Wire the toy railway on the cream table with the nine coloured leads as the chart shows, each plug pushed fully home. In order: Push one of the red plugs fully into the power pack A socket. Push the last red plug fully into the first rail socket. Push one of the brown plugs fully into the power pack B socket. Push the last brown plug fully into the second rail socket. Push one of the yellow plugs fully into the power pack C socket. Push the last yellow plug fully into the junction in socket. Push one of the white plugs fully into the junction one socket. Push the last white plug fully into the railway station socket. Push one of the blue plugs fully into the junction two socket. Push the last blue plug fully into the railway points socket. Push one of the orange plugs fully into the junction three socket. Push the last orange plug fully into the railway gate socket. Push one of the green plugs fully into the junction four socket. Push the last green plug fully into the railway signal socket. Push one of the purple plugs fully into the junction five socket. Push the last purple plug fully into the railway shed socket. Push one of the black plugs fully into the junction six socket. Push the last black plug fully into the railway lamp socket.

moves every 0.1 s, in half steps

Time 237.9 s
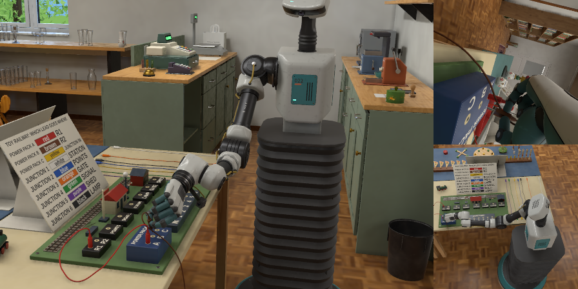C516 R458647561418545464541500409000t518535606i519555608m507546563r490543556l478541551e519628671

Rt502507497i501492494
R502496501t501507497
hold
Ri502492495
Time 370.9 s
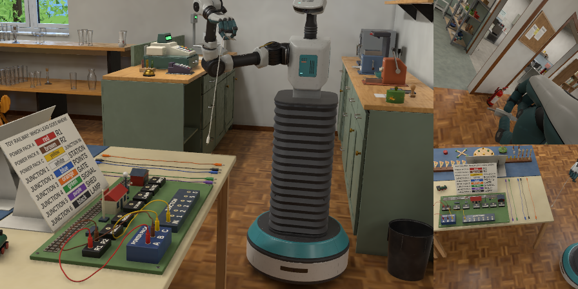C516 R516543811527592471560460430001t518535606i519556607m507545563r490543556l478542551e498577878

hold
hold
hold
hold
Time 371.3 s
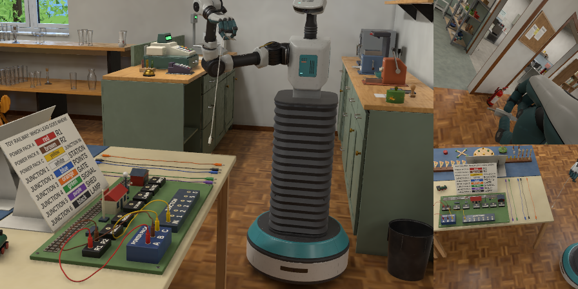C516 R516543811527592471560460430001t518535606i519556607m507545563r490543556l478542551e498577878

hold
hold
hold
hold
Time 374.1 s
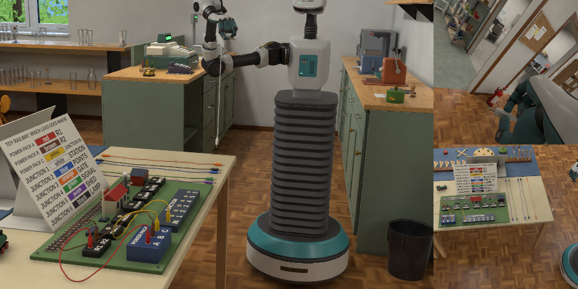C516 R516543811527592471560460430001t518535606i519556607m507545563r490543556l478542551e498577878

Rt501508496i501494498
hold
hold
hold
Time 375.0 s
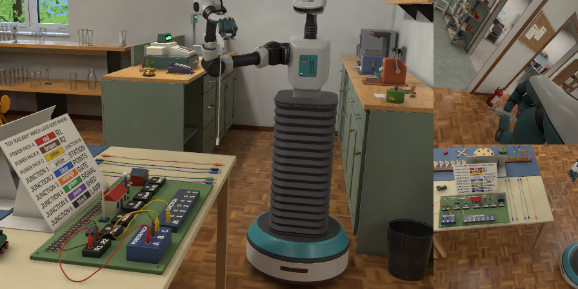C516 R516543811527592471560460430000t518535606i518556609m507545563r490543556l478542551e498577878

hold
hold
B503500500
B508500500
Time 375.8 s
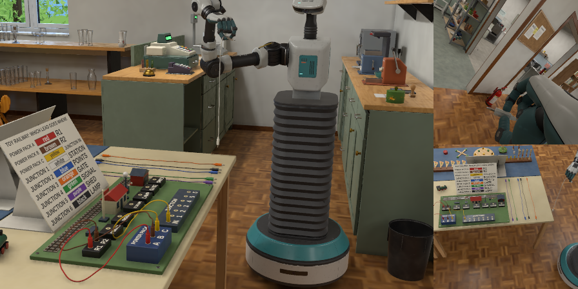C516 R515543803527592471560460431000t519535606i520556609m507545563r490543556l478542551e497577870

B534500501
B538500500
B541501501
B544501501
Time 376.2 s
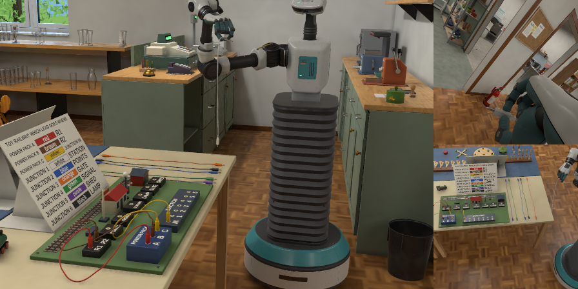C516 R512543789527592471560460431000t519535606i520556609m507545563r490543556l478542551e494577855

B548500501
B551500501
B553500501
B554501501
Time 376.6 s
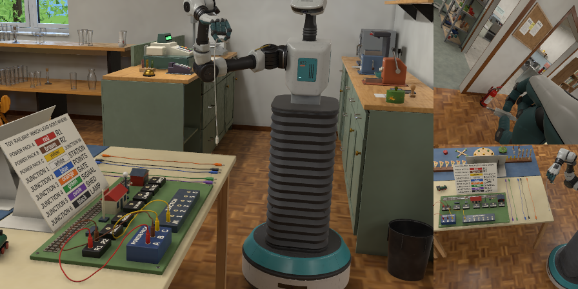C516 R508543766527592471560460431000t519535606i520556609m507545563r490543556l478542551e490577835

B554500501
Ri500492495 B554500501
B555500501
B555501501
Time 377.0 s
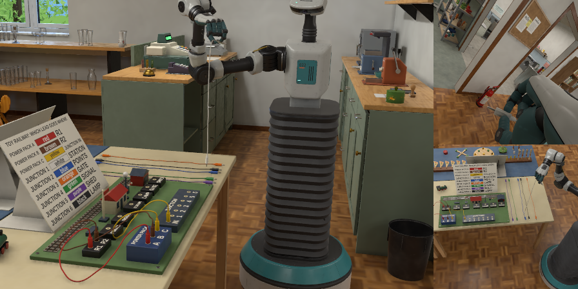C516 R504543744527592471560460431000t519535606i518556608m507545563r490543556l478542551e486577813

B553501501
B550500501
B548500501
B544500501
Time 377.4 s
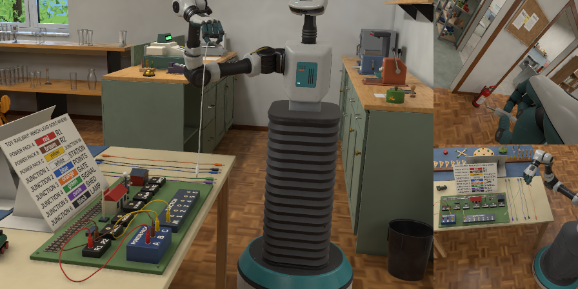C516 R500543723527592471561460431000t519535606i519556608m507545563r490543556l478542551e482577792

B542500501
B538500501
B534501501
B529501500
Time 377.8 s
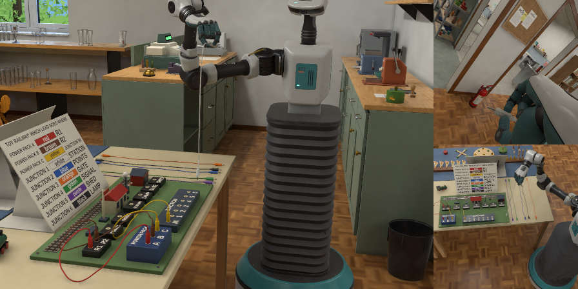C516 R498543708527592471561460431000t519535606i519556608m507545563r490543556l478542551e479577776

B525500500
B520500500
B515500501
B508500500
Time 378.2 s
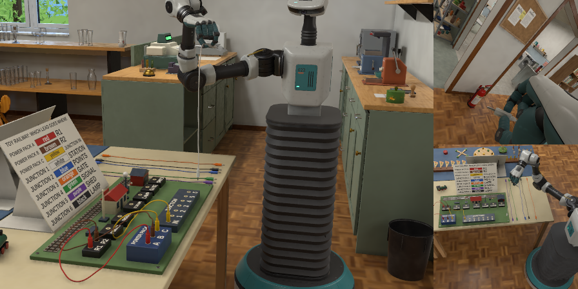C516 R497543700527592471561460431000t519535606i519556608m507545563r490543556l478542551e478577768

hold
hold
hold
hold
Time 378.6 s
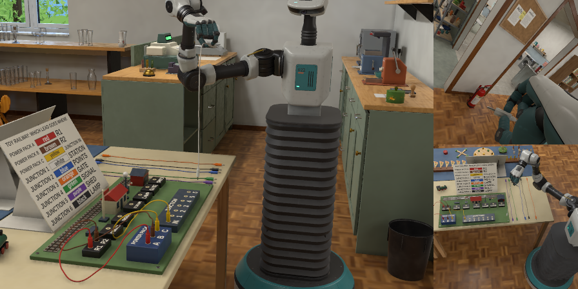C516 R497542701527592471561460431000t519535606i519556608m507545563r490543556l478542551e478577767

hold
hold
hold
hold
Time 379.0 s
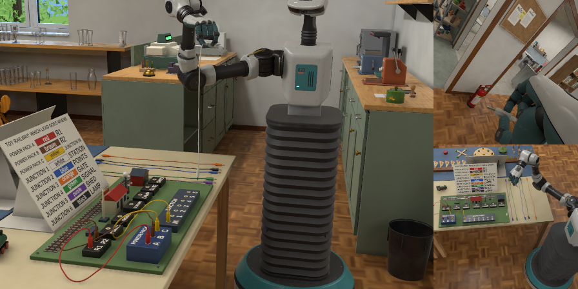C516 R497543700527592471561460431000t519535606i519556608m507545563r490543556l478542551e478577767

R487502491499502504500
R468512477498504506500
R449522461498506510500t500506497
R437528452497506514500
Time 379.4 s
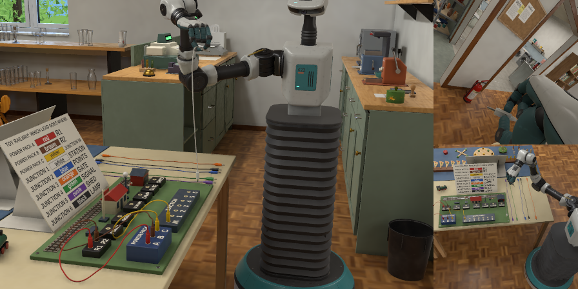C516 R490545696524592470561462430000t519535606i519556608m507545563r490543556l478542551e479577764

R439542453494510521500t500507497i502492495
R446556458492512527500t500509496i502490494
R460566465491514533500t501510495i503489493
R470570471491514535500t501512494i503487492
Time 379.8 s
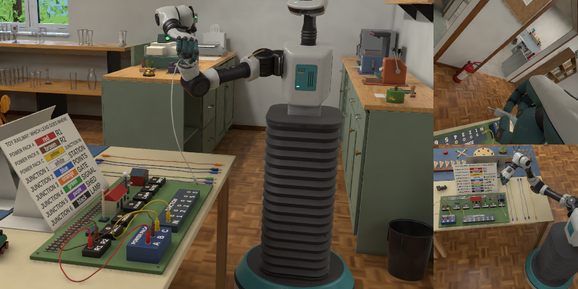C516 R477559686502593464561470427000t518535606i519556608m507545563r490543556l478542551e482581761

R476574474491516535500t501514493i503486491
R476576474491516535500t501510495i502490493
R477574472491514535500t500506497i501493495m500501499r499501499
R477574472491514535500
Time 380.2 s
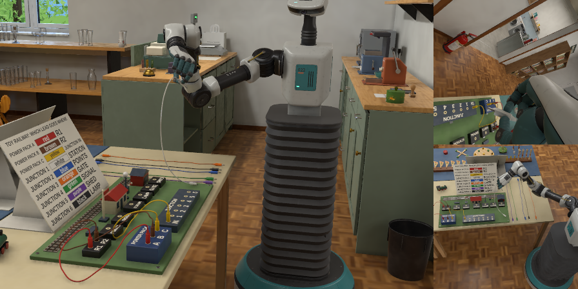C516 R471574680477588459560480422001t518535606i519556608m507545562r490543556l478542551e483593766

R478570474491514533500
R481564478493512529500
R486550482493510523500m500499501
R491536486495508518500
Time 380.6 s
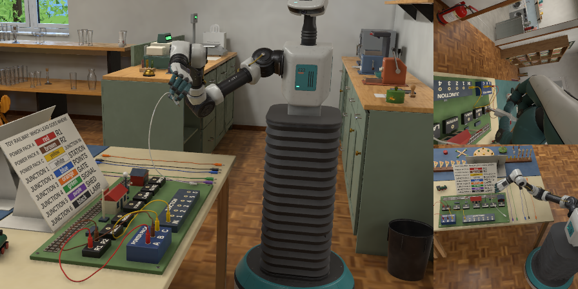C516 R465587675457580458556487418001t518535606i519556607m507545562r489543556l478542551e487603769

R494518493
hold
hold
hold
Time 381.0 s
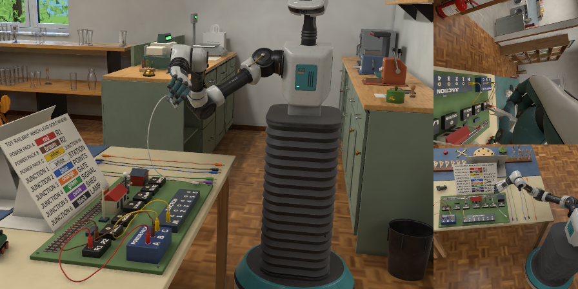C516 R465588674455579458556488418000t518535606i519556607m507545563r489543556l478542551e488605769

hold
B502500500
B508500500
B519500500
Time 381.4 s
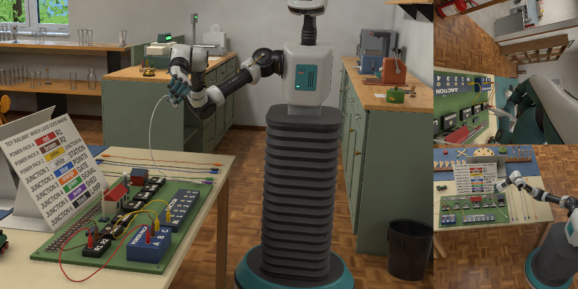C516 R464588673455579458556488418000t518535606i519556607m507545563r489543556l478542551e488605767

B529499499
B538499499
B542499500
B544499500
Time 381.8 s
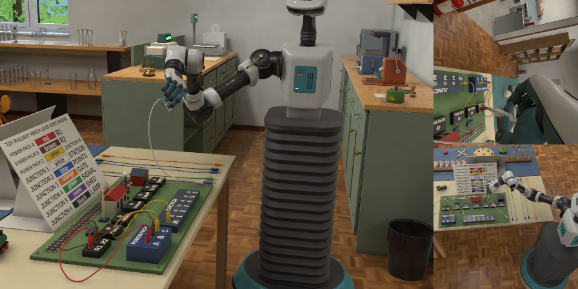C516 R461589660455579458555488418000t518535606i519556607m507545563r489543556l478542551e485605754

B540499499
B534499499
B525499500
B514499500
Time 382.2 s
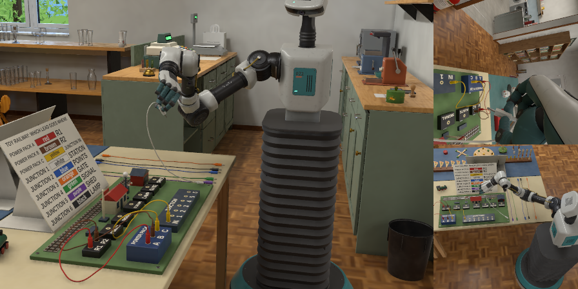C516 R458589645455579458555488418000t518535606i519556607m507545563r489543556l478542551e481605741

hold
hold
hold
hold
